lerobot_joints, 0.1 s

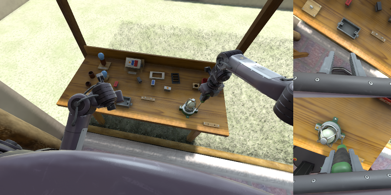R joints 75 22 -100 45 -69 1 -93, 601 -229 178, 0 0 -100, 47 -88 0, 29. L joints -12 7 4 127 -52 -95 -102, 419 242 274, 37 20 -91, 48 -88 0, 34. Torso joints 923. Base. Head 11 57. Camera 125 14 840, 53 11 -84, 20 -98 0
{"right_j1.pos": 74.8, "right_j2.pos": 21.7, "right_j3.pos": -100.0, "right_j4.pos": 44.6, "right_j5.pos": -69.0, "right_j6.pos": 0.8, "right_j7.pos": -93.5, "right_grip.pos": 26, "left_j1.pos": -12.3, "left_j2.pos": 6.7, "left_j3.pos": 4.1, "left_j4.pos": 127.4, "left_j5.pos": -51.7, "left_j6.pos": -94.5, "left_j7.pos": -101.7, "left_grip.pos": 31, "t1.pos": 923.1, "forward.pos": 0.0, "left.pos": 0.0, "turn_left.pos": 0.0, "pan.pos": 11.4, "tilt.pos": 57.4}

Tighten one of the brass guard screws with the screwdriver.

{"right_j1.pos": 73.9, "right_j2.pos": 21.0, "right_j3.pos": -99.0, "right_j4.pos": 43.0, "right_j5.pos": -69.1, "right_j6.pos": 0.2, "right_j7.pos": -90.2, "right_grip.pos": 0, "left_j1.pos": -12.2, "left_j2.pos": 6.7, "left_j3.pos": 4.1, "left_j4.pos": 127.3, "left_j5.pos": -51.7, "left_j6.pos": -94.5, "left_j7.pos": -101.7, "left_grip.pos": 31, "t1.pos": 923.1, "forward.pos": -0.1, "left.pos": 0.0, "turn_left.pos": 0.0, "pan.pos": 11.4, "tilt.pos": 57.4}
